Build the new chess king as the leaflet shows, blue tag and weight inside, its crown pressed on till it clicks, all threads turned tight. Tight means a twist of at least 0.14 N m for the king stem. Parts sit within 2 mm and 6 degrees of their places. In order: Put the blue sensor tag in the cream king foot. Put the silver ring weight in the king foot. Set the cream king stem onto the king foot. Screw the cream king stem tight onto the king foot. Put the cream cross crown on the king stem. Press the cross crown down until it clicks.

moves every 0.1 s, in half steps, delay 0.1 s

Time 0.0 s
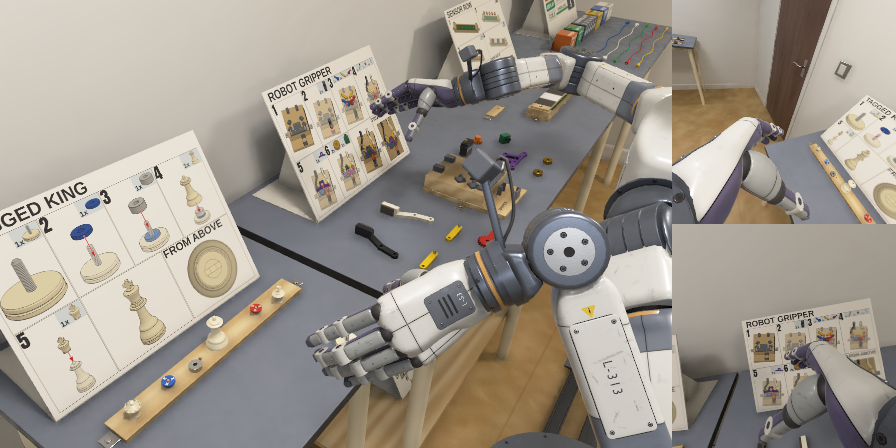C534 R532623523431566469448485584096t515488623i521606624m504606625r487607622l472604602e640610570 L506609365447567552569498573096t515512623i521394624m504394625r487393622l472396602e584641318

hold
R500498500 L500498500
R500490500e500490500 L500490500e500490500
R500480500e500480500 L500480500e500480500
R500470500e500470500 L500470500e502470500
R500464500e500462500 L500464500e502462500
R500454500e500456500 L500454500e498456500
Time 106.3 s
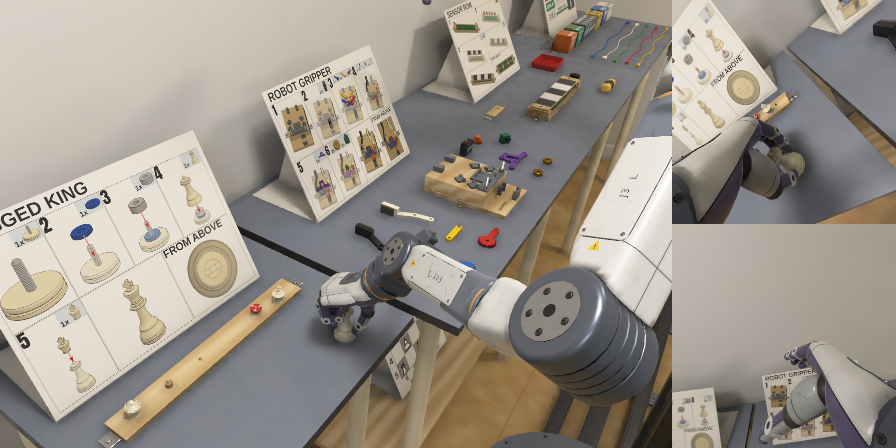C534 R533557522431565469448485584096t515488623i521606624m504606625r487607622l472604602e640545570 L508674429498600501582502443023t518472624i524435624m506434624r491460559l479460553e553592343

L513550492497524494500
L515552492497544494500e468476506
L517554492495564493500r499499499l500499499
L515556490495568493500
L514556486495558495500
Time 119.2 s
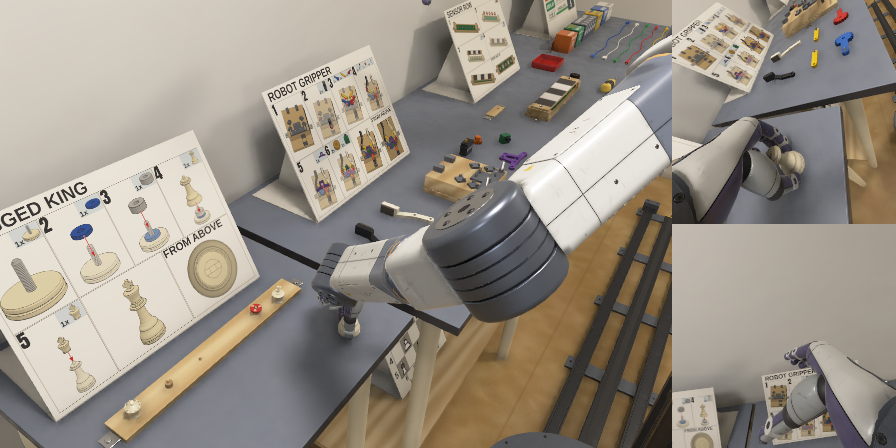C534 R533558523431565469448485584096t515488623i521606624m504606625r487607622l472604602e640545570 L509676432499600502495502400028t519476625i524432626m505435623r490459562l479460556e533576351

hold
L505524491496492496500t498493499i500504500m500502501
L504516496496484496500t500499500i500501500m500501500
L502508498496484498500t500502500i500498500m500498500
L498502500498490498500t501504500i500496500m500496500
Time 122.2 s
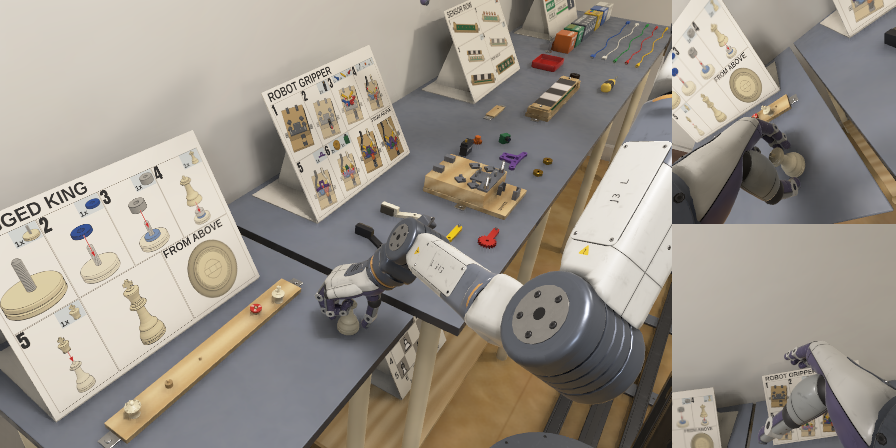C534 R532558523431566469448485584096t515488623i521606624m504606625r487607622l472604602e640545570 L510673433500600501591501458043t515482624i524425625m507424625r490460566l479460559e555597346

hold
L500504500
hold
hold
hold
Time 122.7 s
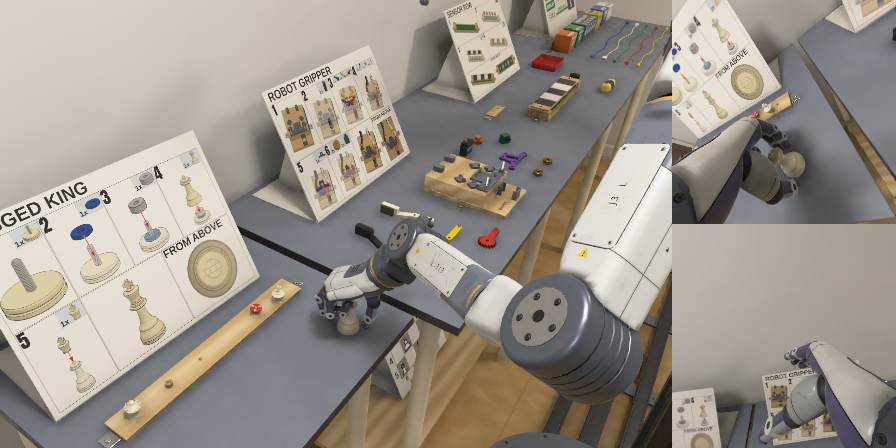C534 R532558523431566469448485584096t515488623i521606624m504606625r487607622l472604602e640545570 L510674433500600500591500458043t515482624i524425625m507424625r490460566l479460559e555597347

hold
L500500502t500492500i500508500m500509500
L500500504500498500500t500489500i500511500m500512500
L502500504t500489500i500511500m500512500
Lt500498499i500501500m499502499
Lt501488496i499504498m499505497r500500499l500500499
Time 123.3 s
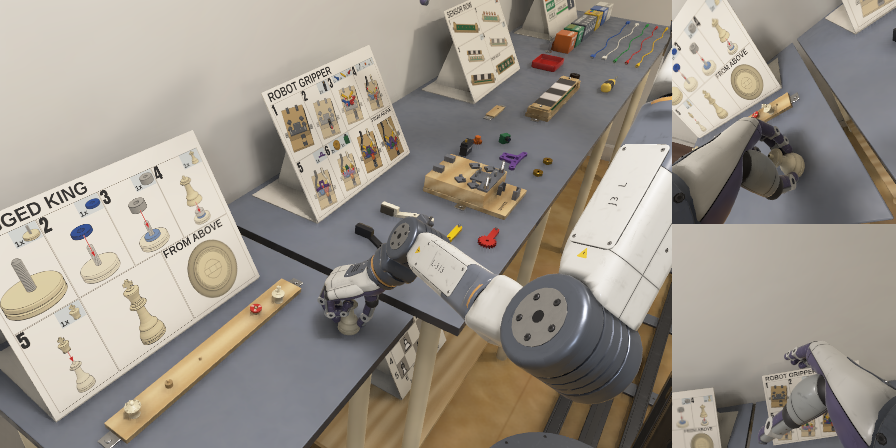C534 R532558523431566469448485584096t515488623i521606624m504606625r487607622l472604602e640545570 L510673433500600500591500459025t515474625i524434625m507434626r490460566l479460559e555598347

Lt502476492i498509497m499510495r500500497l500500497
Lt503470489i498514496m500514494
L500502500500502500500m500515494r500500497
L502508498500508500500t503472489i498515495m499517493r500500497l501499498
L504516498498516500500t503472489m499517493l501499498
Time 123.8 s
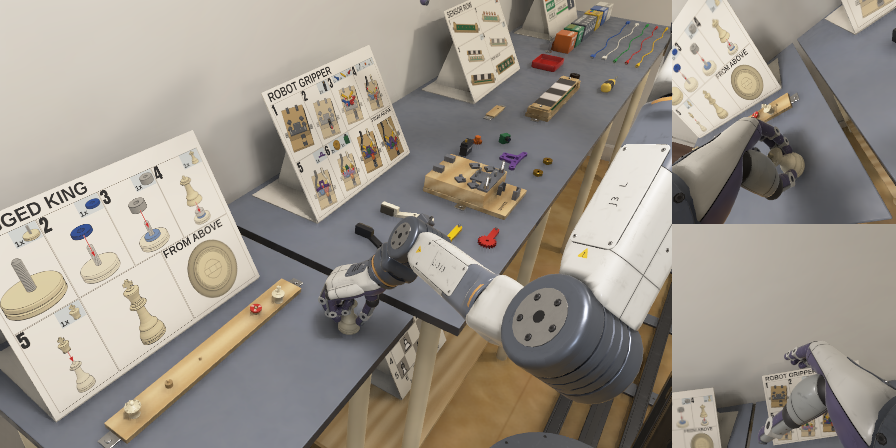C534 R532558523431566469448485584096t515488623i521606624m504606625r487607622l472604602e640545570 L510673433500600500591500458022t515471624i524435625m506433625r491460562l479460556e555597347

L504522496498526500500r499500497l500499498
L503526494500532498500r499500497l500500498
L505530493500534496500
L505534493498538496500t501470488m500515494r500499498l500500498
L507536493498548496500
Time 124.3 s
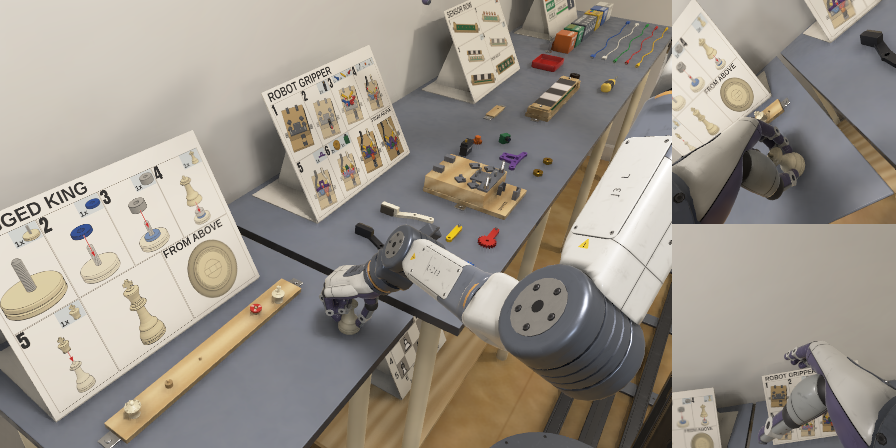C534 R533557522431566469448485584096t515488623i521606624m504606625r487607622l472604602e640545570 L510674433498600501579502438022t519471624i523435625m505435624r490460558l479460553e551592345

L507536493498558496500
L507538491496564496500r500499499l500499499
L507538489496562496500
L504538485496542496500
Lr500499499
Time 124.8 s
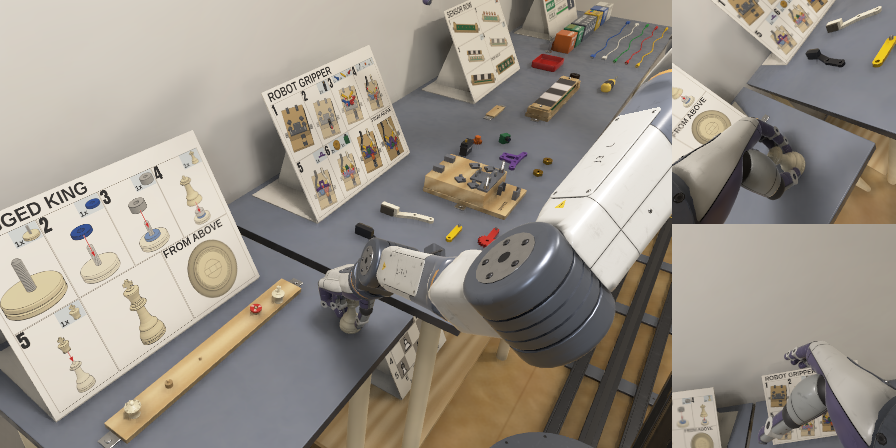C534 R533558523431565469448485584096t515488623i521606624m504606625r487607622l472604602e640545570 L510674434498600502541503409022t522471623i523434625m505435624r490458557l478458551e539579347

L504538485496506496500
hold
hold
hold
L507540487494510497500
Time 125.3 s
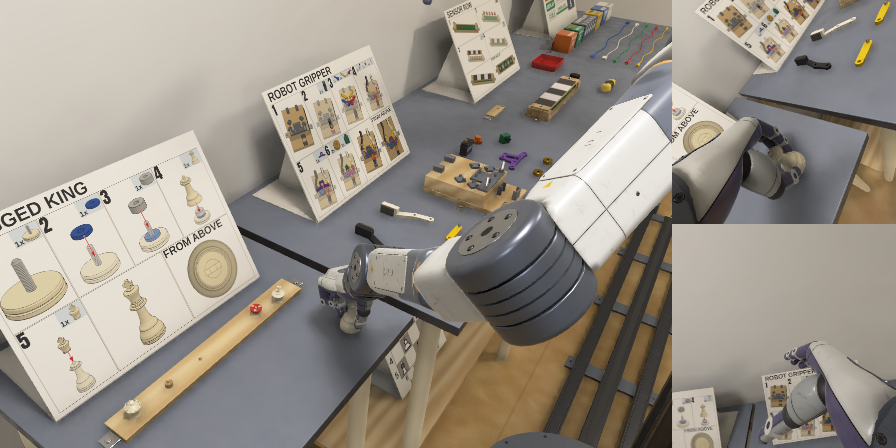C534 R533557523431565469448485584096t515488623i521606624m504606625r487607622l472604602e640545570 L510674434498600503537503407021t523471623i523433625m505435624r490458556l478458551e538578347

L507542487494520497500
L508544485494526497500e468484532
L510546485493528495500e466482536
L510548483494526497500e468484538
L508548481492526497500t494472489m501513496e478496533
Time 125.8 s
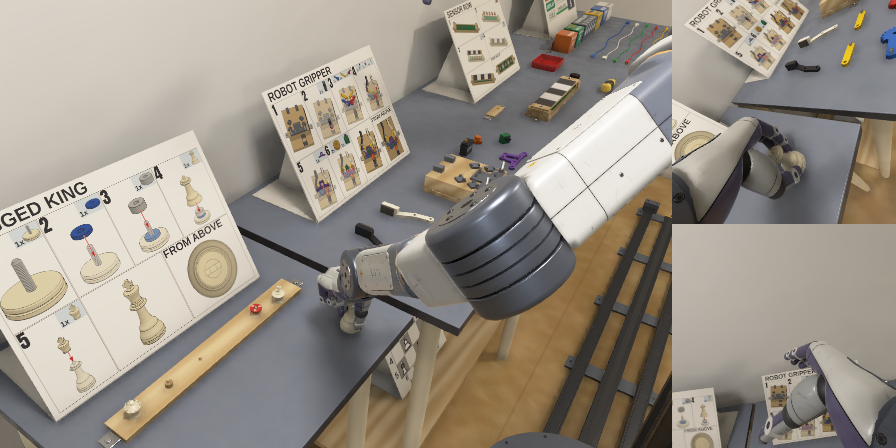C534 R533557523431565469448485584096t515488623i521606624m504606625r487607622l472604602e640545570 L510674434499600503521503402021t526470623i523433625m504436623r490458556l478458551e530571352

L510548483492526497500e496516519
L510548483494528497500e511534507
L510548483494528497500
L512550480494528497500
L512548482494524497500
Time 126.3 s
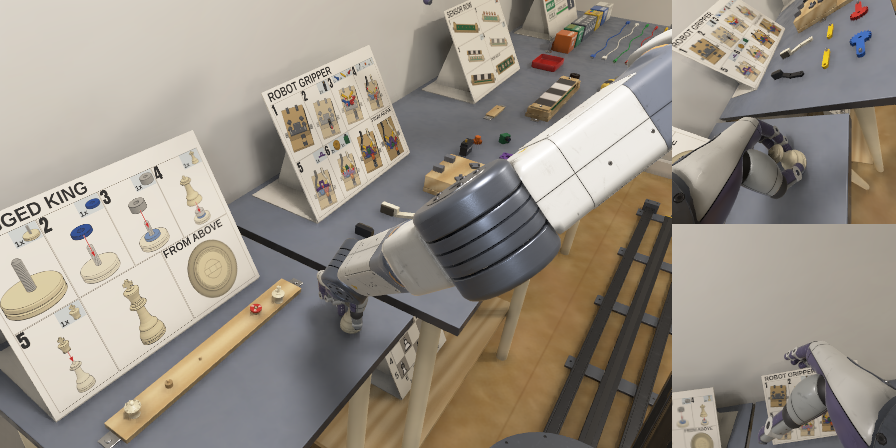C534 R533557523431565469448485584096t515488623i521606624m504606625r487607622l472604602e640545570 L509675434498600503502503400019t530468622i523432625m504438622r490458556l478458551e531573353

L514548480493516495500
hold
hold
L510548483
hold
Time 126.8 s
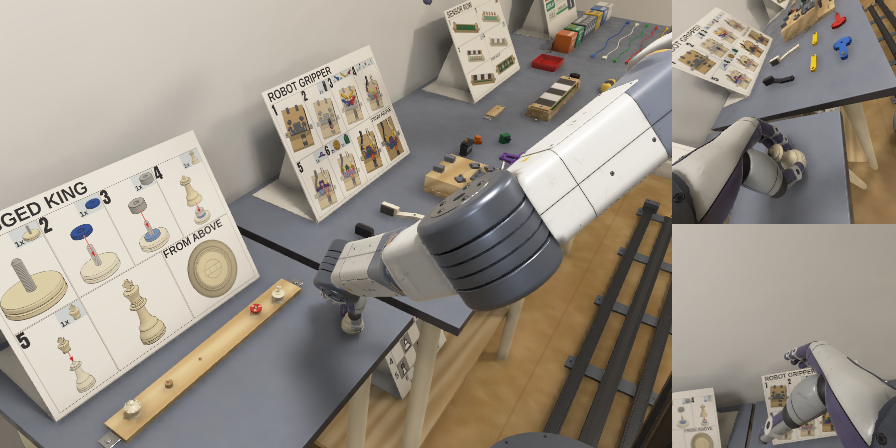C534 R533557523431565469448485584096t515488623i521606624m504606625r487607622l472604602e640545570 L510675433499600503494503400020t530468622i523431625m504436624r490458556l478458551e532574353

hold
L506546485494500499500
L506546485494486499500
L506544483492468499500
L506542483494466497500
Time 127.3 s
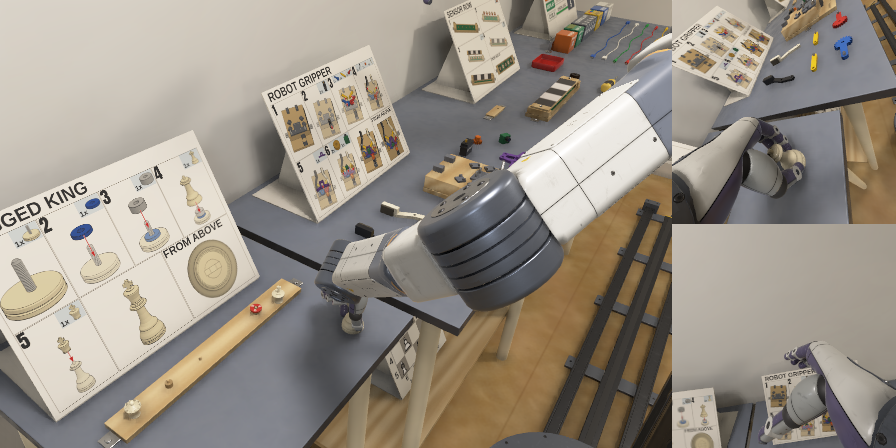C534 R533557523431565469448485584096t515488623i521606624m504606625r487607622l472604602e640545570 L510675433499600503500503400021t529469622i524431625m504435624r490458556l478458551e530572353

L504542485496480496500
hold
hold
hold
L500542486492494497500t497477492i498515496m501514495e492506517
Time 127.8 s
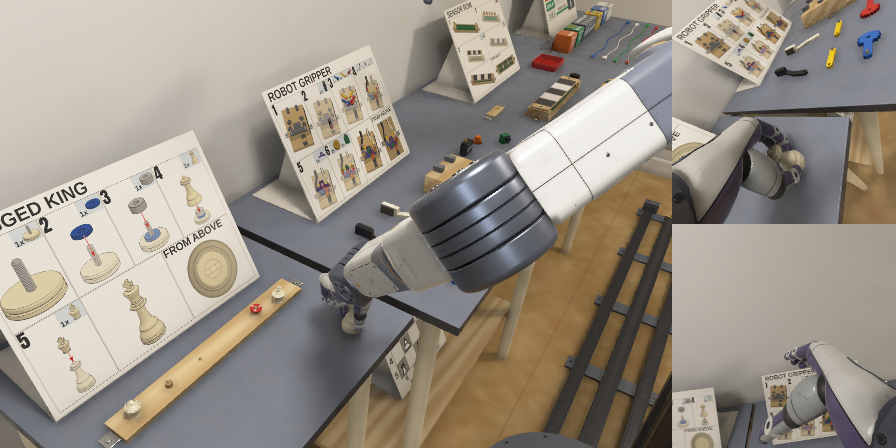C534 R533557523431565469448485584096t515488623i521606624m504606625r487607622l472604602e640545570 L511675433499600503513503401022t525469622i524431625m504433624r490458556l478458551e529570353

L503538488494488497500t497490498i499507499m501506499e490502517
L505536491496486496500t500501500i500499500m500499500e504518504
L503532492496484496500t500502500i500497500m500497500e524536485
L501524492494484497500t500503500i500495500m500495501
L501518490494482499500t496506501i499494500m500491503r500500503l501502502
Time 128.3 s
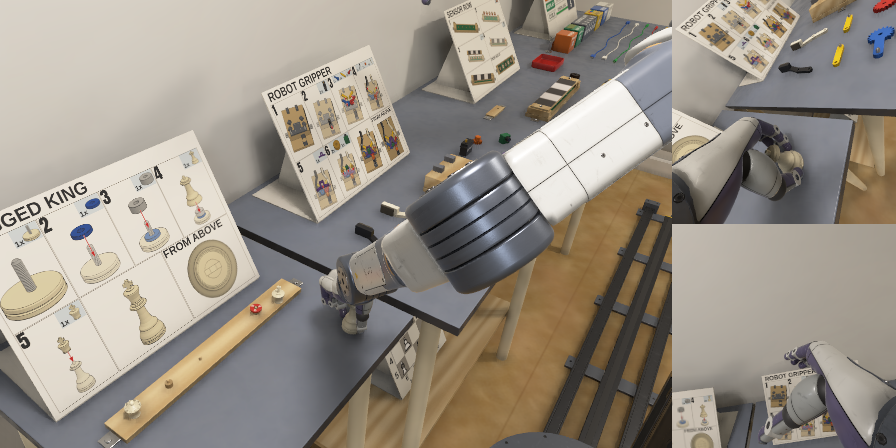C534 R532558523431566469448485584096t515488623i521606624m504606625r487607622l472604602e640545570 L511676434500600502523502403028t525474623i525429625m505433622r490458556l478458551e531572351

L499514492496484498500t492508501i499494500m501490504r500501504l501502503
L499512494496484498500t491507501i499499500m502488505r500503504l500502505
L498504500498484498500m502488505r500501505l500501504
L498496502498484498500t497501500m501488505
L496494504498488500500t499500500m501494502r500500504l501500502
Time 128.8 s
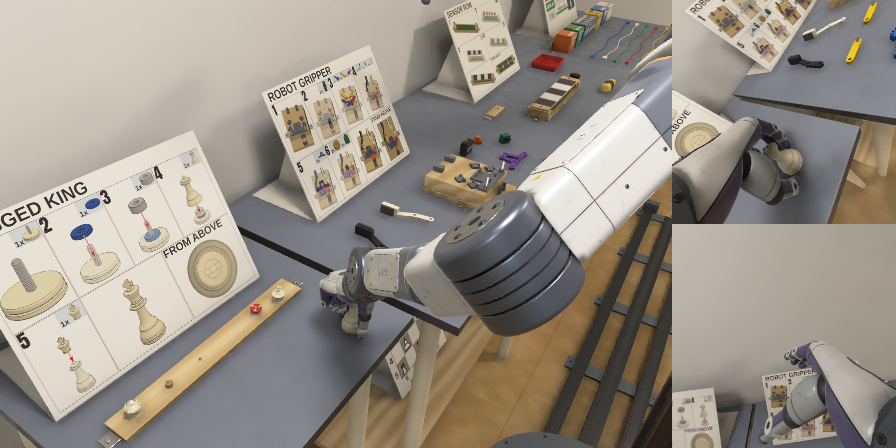C534 R532558523431566469448485584096t515488623i521606624m504606625r487607622l472604602e640545570 L511676433500600500536500407044t516482624i524424625m507421626r490460562l478461556e537578347

Lm500504499
L500496502500498500500m499506498r500500502l500500502
L500496500m499505499
hold
Lr500500501
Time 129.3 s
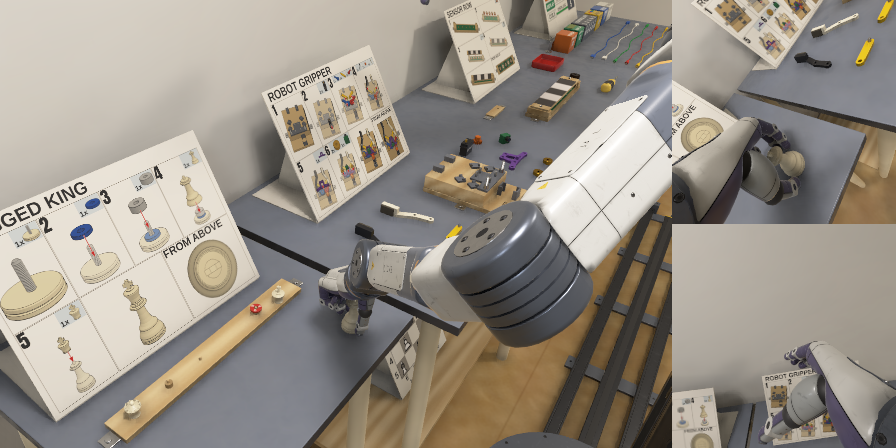C534 R532557523431566469448485584096t515488623i521606624m504606625r487607622l472604602e640545570 L511674433500600500539500408043t515482624i524425625m506424625r490459565l478461559e538578347

hold
hold
L504494502t500504500i500496500m500496500
L508486503
L506476503
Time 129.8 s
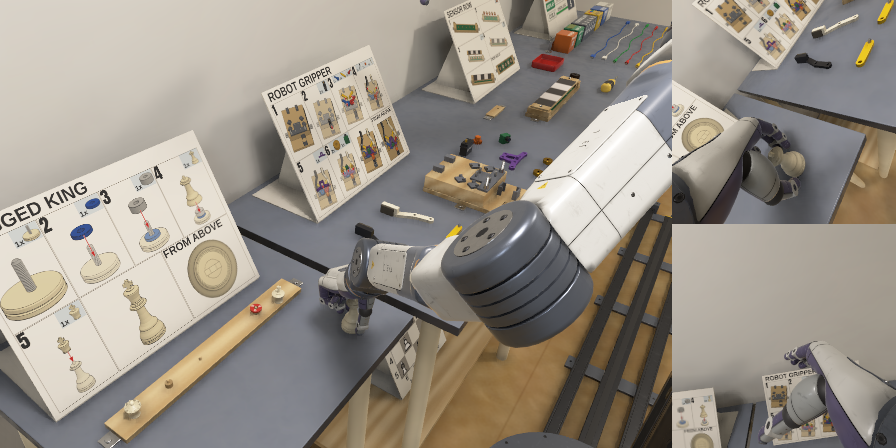C534 R532558523431566469448485584096t515488623i521606624m504606625r487607622l472604602e640545570 L511673434500600500539500408048t515485624i524422625m506422625r490459566l478461559e538577346

L502468500
L500460500
L500454500
L500452500
L500452500
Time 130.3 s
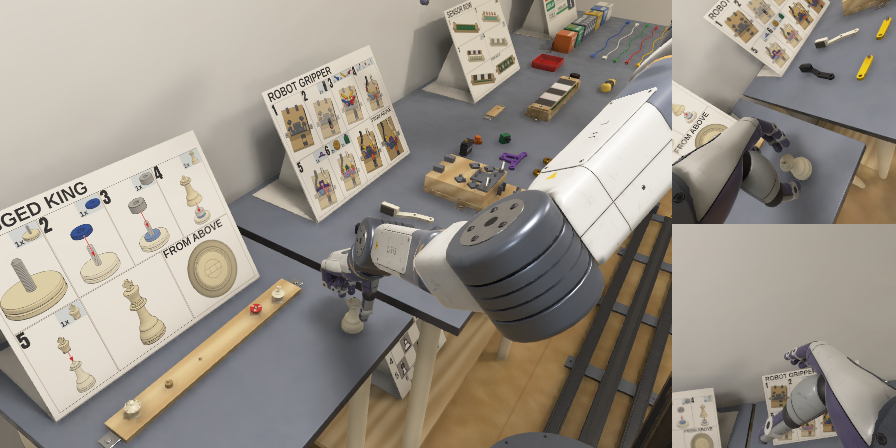C534 R532558523431566469448485584096t515488623i521606624m504606625r487607622l472604602e640545570 L511663434500600500539500408050t515486624i524421625m506421625r490459566l478461559e537572343

L502460500
L500470502
L500486500
hold
hold
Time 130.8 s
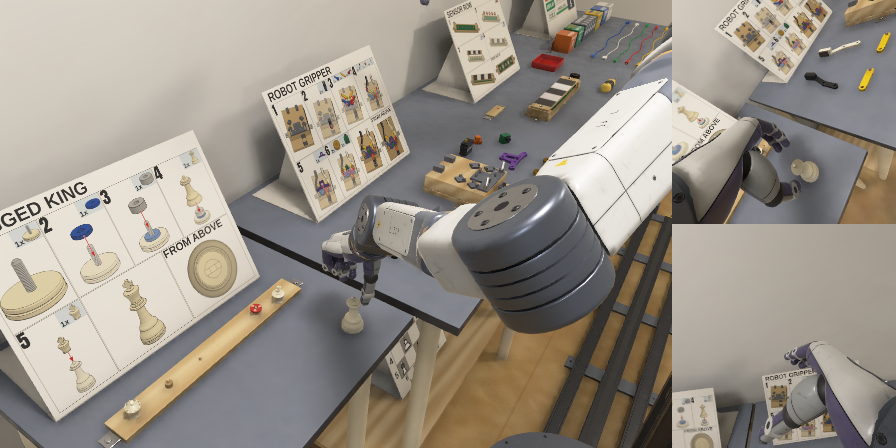C534 R532558523431566469448485584096t515488623i521606624m504606625r487607622l472604602e640545570 L512656434500600500539500408050t515486624i524421625m506421625r490459566l478461559e537568341

hold
L500500500i500498501m500501500
Lt500506501i498492501m499511495
Lt500516501i495485501m499526480
Lt500522500i493479499m500532462
Lt500520498i494485498m501523459
Li496490497m501509471
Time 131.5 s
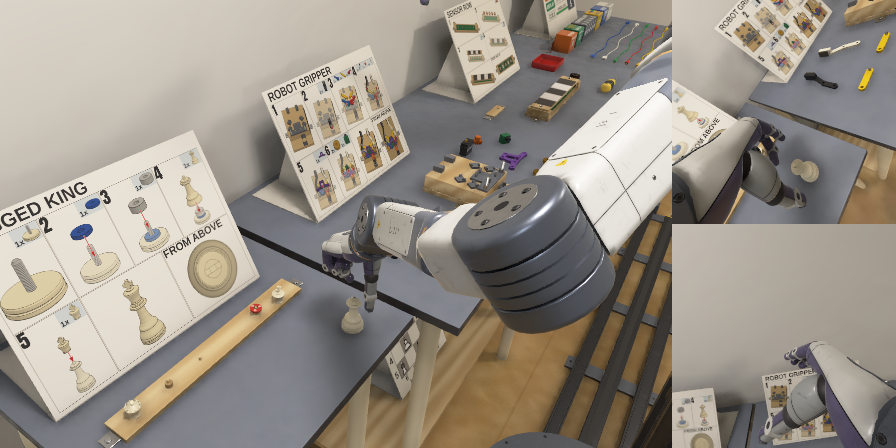C534 R532558523431566469448485584096t515488623i521606624m504606625r487607622l472604602e640545570 L512656434500600500539500408066t515508624i517398625m506455588r490459566l478461559e537568341

hold
Lm500500495
hold
L498500500502496500500t500489502i500512501
L494496501506490499500
L490492501510480499500t500486501i500512500
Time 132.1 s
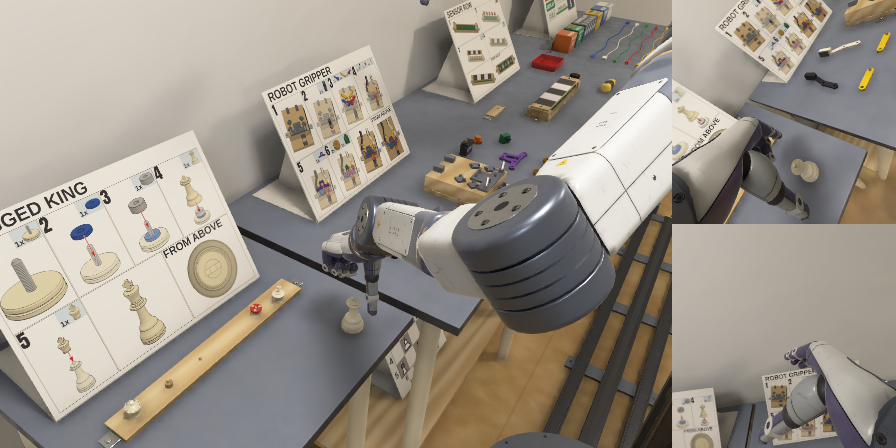C534 R532558523431566469448485584096t515488623i521606624m504606625r487607622l472604602e640545570 L511656434500600501541501409061t515506624i515404626m506456574r490459566l478461559e538568341

L486490500514472498500t500490499i500509499
L486490500516466498500t500491500i500511500e515508488
L484490500518464498500t500489500i500512500
L484492502518464498500t500488500i500512500
L484496502518462496500i500507500
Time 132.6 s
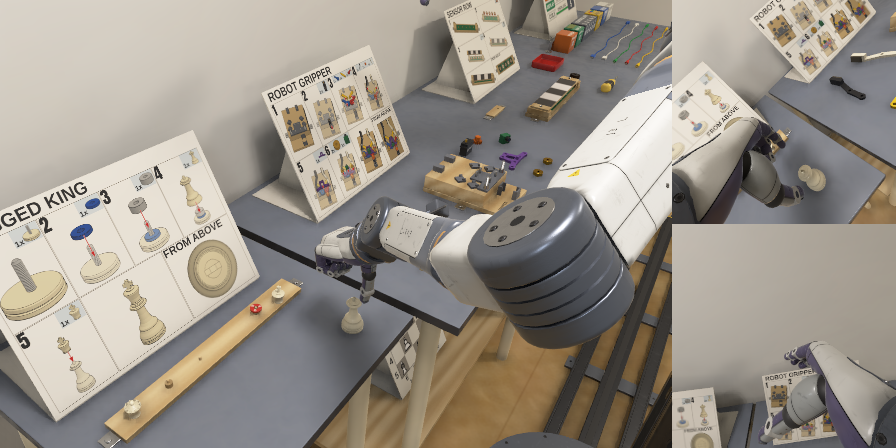C534 R532558523431566469448485584096t515488623i521606624m504606625r487607622l472604602e640545570 L508654434500599514563511423035t515489625i515422626m506456574r490459566l478461559e542571338

L484496502518462496500t500491500i500505500
L484498502518464498500t500500499i500503500
L484498502516464498500t501490498i501515497m500500498r500500498l501500499
L484500502516462498500t500499500i500502500m500500501r499500500l501500500
L484498502518462498500t501487498i501511497m500500499r500500498l500500499
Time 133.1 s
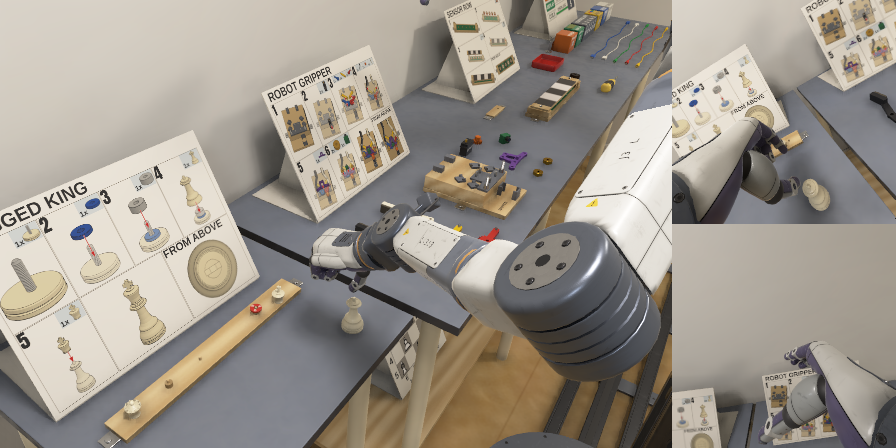C534 R532558523431566469448485584096t515488623i521606624m504606625r487607622l472604602e640545570 L504653435496596528584518449017t516478623i516435624m506456573r490459565l479461559e548579336

L486500502518464498500t499500501i499494501m500500501r500500501l500500501
L486500502518464498500
L486502502516464498500
L486502502516462496500
L486502504516464496500e530544517
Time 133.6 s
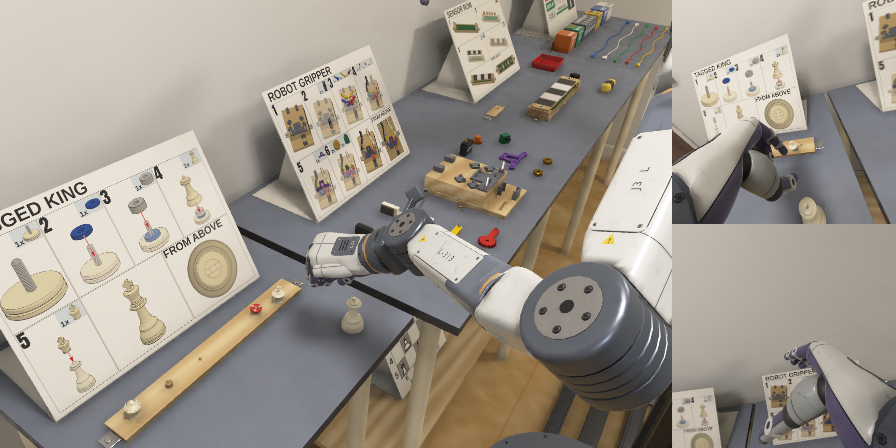C534 R532558523431566469448485584096t515488623i521606624m504606625r487607622l472604602e640545570 L500653436488591539596521481018t515476624i515430625m506457574r490460566l479461560e557590338

L486504504518464498500e531544521
L486504504518464498500
L484506502518462498500
L486508504516464498500
L486510504516464498500
